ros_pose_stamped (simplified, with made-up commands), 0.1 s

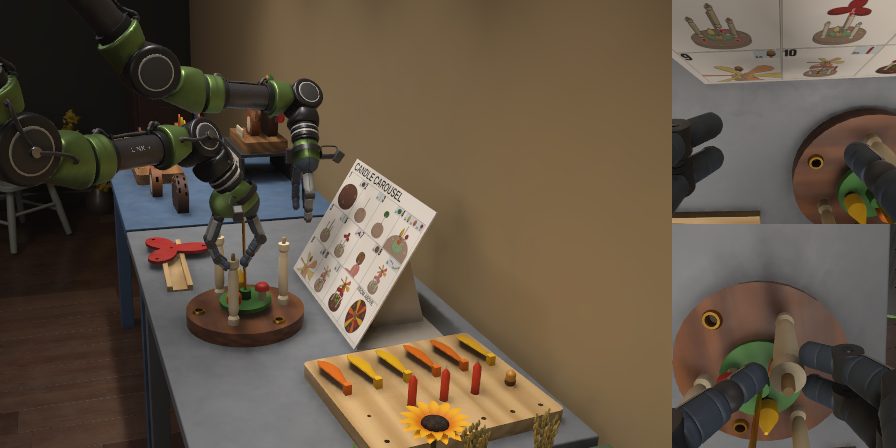R 457 159 162, -1 -1 -100, -97 -23 1, 20, tips 0 -19 144, 12 18 146, -12 18 146. L 594 401 187, 0 -3 -100, 13 -99 3, 75, tips 0 47 145, 12 -46 147, -12 -45 147. Base. Camera 539 -1180 685, 7 95 -32, 100 -7 3
right_pose: {position: {x: 0.4567, y: 0.1586, z: 0.1621}, orientation: {x: 0.783, y: -0.622, z: -0.002, w: 0.006}}
right_gripper: {position: 0.0196}
right_thumb: {thumb_x: 0.0000, thumb_y: -0.0189, thumb_z: 0.1444}
right_index: {index_x: 0.0115, index_y: 0.0177, index_z: 0.1456}
right_middle: {middle_x: -0.0115, middle_y: 0.0180, middle_z: 0.1460}
left_pose: {position: {x: 0.5936, y: 0.4014, z: 0.1871}, orientation: {x: 0.998, y: 0.065, z: -0.002, w: 0.014}}
left_gripper: {position: 0.0752}
left_thumb: {thumb_x: 0.0000, thumb_y: 0.0468, thumb_z: 0.1454}
left_index: {index_x: 0.0115, index_y: -0.0458, index_z: 0.1468}
left_middle: {middle_x: -0.0115, middle_y: -0.0453, middle_z: 0.1466}
base: {forward: 0.0000, left: 0.0000, turn_left: 0.000}

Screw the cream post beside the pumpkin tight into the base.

right_pose: {position: {x: 0.4568, y: 0.1585, z: 0.1612}, orientation: {x: 0.859, y: -0.512, z: -0.001, w: 0.001}}
right_gripper: {position: 0.0100}
right_thumb: {thumb_x: 0.0000, thumb_y: -0.0145, thumb_z: 0.1431}
right_index: {index_x: 0.0115, index_y: 0.0149, index_z: 0.1453}
right_middle: {middle_x: -0.0115, middle_y: 0.0138, middle_z: 0.1455}
left_gripper: {position: 0.0757}
left_thumb: {thumb_x: 0.0000, thumb_y: 0.0475, thumb_z: 0.1454}
